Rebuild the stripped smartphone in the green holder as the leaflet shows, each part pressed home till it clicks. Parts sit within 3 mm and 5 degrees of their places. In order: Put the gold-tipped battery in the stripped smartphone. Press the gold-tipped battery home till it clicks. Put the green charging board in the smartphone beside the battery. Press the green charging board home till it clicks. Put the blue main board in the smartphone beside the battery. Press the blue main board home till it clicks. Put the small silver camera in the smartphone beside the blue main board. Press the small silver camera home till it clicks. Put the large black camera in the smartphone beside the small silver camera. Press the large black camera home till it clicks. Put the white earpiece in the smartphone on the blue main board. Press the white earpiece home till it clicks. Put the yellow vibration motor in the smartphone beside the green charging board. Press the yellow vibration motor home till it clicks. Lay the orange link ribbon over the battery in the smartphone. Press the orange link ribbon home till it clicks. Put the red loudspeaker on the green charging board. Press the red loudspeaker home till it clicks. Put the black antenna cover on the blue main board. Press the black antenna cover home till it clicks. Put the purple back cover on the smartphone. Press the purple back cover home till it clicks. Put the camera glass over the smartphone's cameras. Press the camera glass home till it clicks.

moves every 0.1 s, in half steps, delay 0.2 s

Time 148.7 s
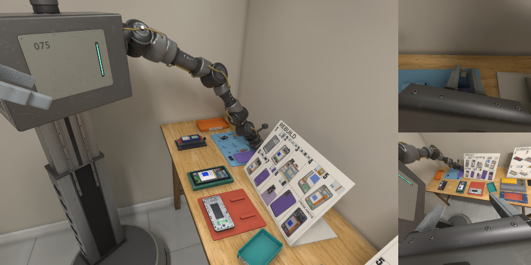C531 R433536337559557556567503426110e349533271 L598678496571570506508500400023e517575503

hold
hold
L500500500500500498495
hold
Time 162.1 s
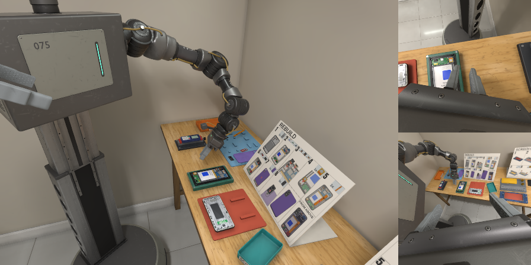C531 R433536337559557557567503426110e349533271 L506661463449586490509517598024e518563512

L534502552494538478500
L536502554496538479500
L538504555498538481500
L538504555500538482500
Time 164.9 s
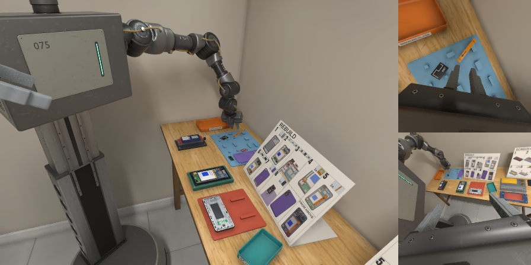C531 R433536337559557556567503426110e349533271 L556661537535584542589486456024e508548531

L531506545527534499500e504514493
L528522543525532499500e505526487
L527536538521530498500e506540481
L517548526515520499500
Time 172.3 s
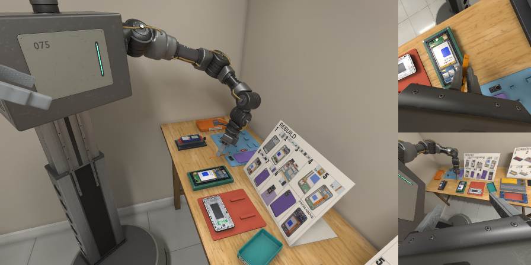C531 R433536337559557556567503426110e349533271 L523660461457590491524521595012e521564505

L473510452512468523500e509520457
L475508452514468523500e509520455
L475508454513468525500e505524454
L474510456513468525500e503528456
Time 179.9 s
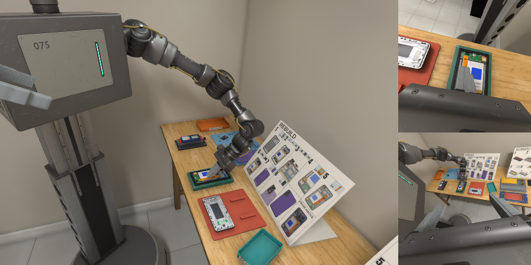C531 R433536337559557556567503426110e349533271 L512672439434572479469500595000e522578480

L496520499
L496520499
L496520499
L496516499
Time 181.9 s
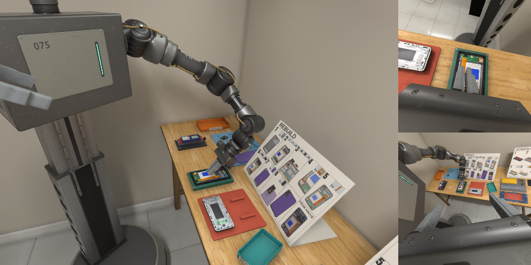C531 R433536337559557557567503426110e349533271 L513665441435574480475504597019e523574486

L527492528486532479500
L526496530486532479500
L526498532488534481500
L528498530488536481500
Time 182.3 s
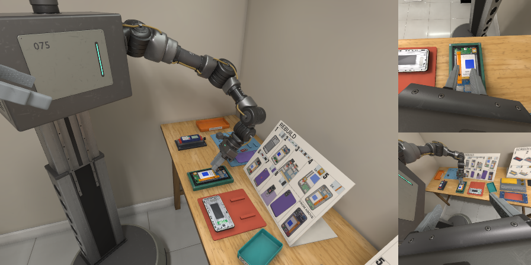C531 R433536337559557557567503426110e349533271 L518663446443581486497515599026e525568491

L528498530488534481500
L528498530488534481500
L528498530490536481500
L530500531490536480500
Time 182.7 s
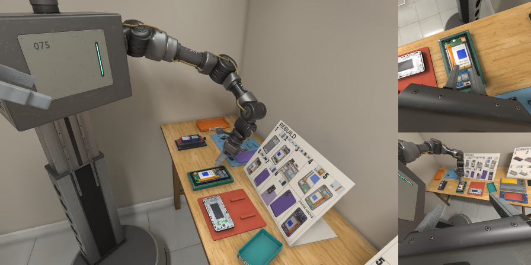C531 R433536337559557557567503426110e349533271 L523662452451587491522522595026e526564494

L528502530490538481500
L528502530492536482500
L531500529493538484500
L530502531493538484500
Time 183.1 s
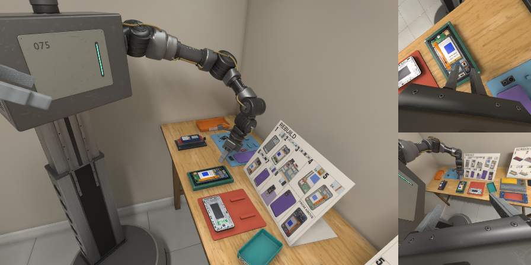C531 R433536337559557557567503426110e349533271 L529662458461592497548524584026e526561497

L530504531493538484500
L528504530493538484500
L528502530495538485500
L530502531497538485500e500482512
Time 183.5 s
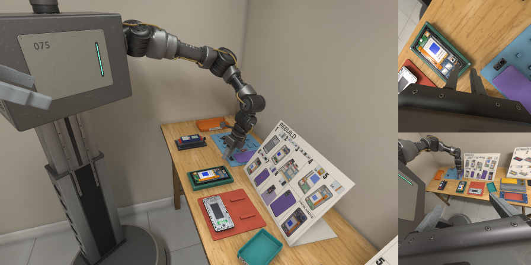C531 R433536337559557557567503426110e349533271 L535663464470595501570521568026e525559500

L530504531497538485500
L528504530499540485500
L528504530499540485500
L528504530499540485500
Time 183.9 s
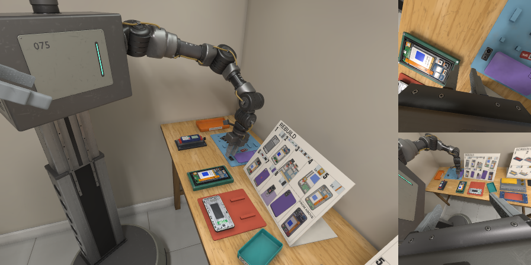C531 R433536337559557557567503426110e349533271 L541664470481598506587514546026e525556502

L528504532500540488500
L528504530500540488500
L528502530502538488500
L526502532502538488500
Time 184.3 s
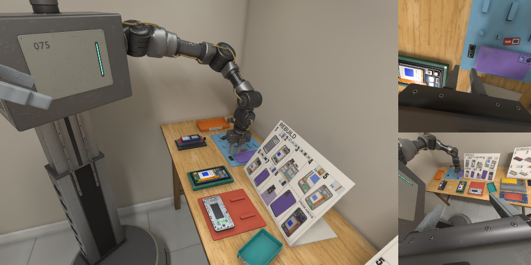C531 R433536337559557556567503426110e349533271 L546664476492599509598506521026e524554505

L526502532504540489500
L526500532504540489500
L526498532506540489500
L524498532506540489500
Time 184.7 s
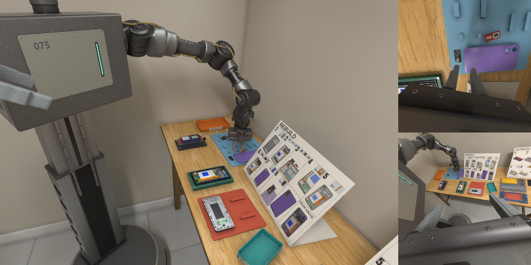C531 R433536337559557557567503426110e349533271 L552665483502599513600499494026e523553508

L524498530508540491500
L524496532508540491500
L524496532510540492500e495488513
L522498533510540490500e495488513
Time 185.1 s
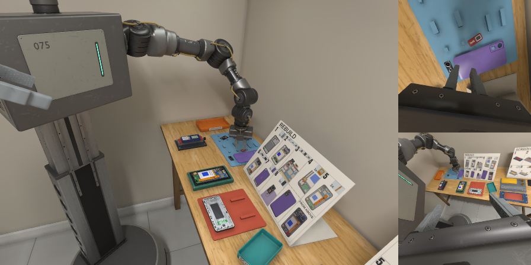C531 R433536337559557556567503426110e349533271 L556664489512598516594494467026e522552511

L523498529510538490500
L520498533512538492500
L520498533514538493500
L520500533514540493500
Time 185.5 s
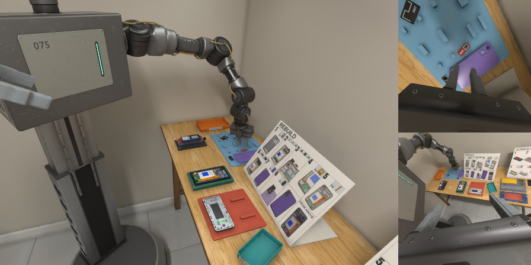C531 R433536337559557557567503426110e349533271 L561664495522596519582492443026e521550514

L518502532516538493500
L517504534516538493500
L516518530516536493500
L515534528514532493500
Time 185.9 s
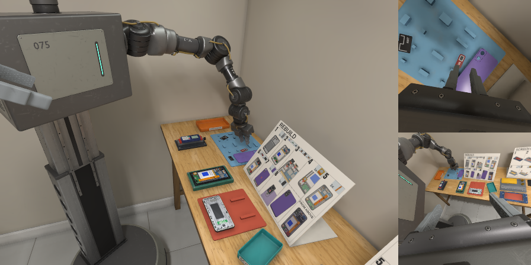C531 R433536337559557557567503426110e348533271 L564664501531593521564496423026e519549516

L508546518509522496500
L504546509505512497500
L502530502
L500512500
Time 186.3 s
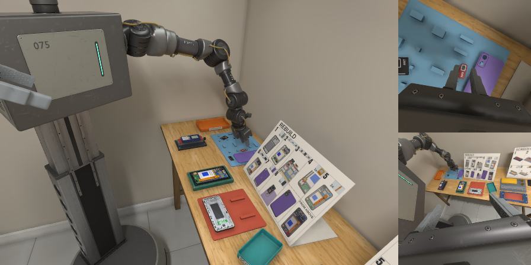C531 R433536337559557556567503426110e348533271 L566672505538590522551500414026e519554514

hold
hold
hold
hold
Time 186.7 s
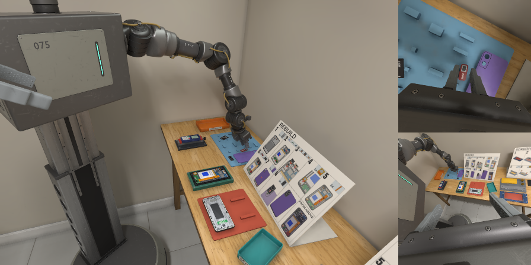C531 R433536337559557556567503426110e348533271 L566673505538590522550500414026e519555513

hold
L500510500
L500520500
L500528500
L500528500
L500518498
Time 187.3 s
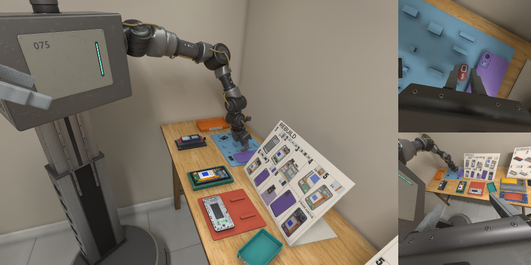C531 R433536337559557556567503426110e348533271 L566676505538590522550500414026e520558512

hold
hold
L498500500500498500495
hold
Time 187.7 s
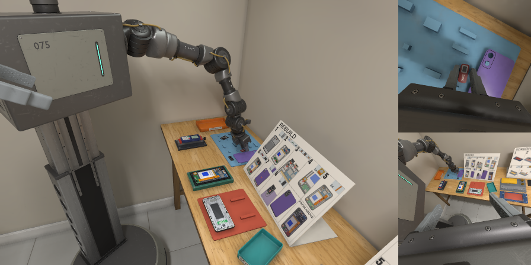C531 R433536337559557556567503426110e349533271 L567679505538590522550500414026e520560510

L500500500
hold
hold
hold
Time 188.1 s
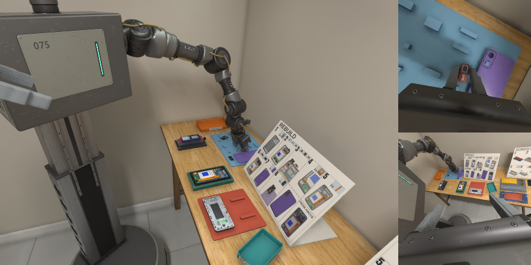C531 R433536337559557556567503426110e348533271 L566679505538590522551500414026e520560510

L500500500500500500495
hold
hold
hold
